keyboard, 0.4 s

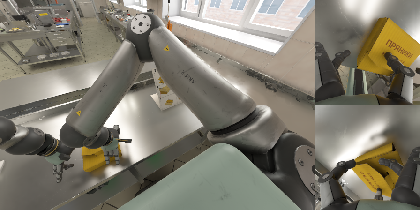R -211 534 236, -6 94 35, -2 35 -94, 51, tips 0 -36 131, 23 101 130, 0 33 133, -23 102 130. L -363 528 161, 9 99 12, 59 -15 79, 85, tips 0 52 145, 23 -101 131, 0 -50 147, -23 -103 129. Base. Camera 605, 0 74 68, 100 0 0

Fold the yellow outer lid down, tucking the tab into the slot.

R> f1 s1 x1 ring 0 -1 1 L> a1 r4 w2 x3 thumb 0 -1 -1
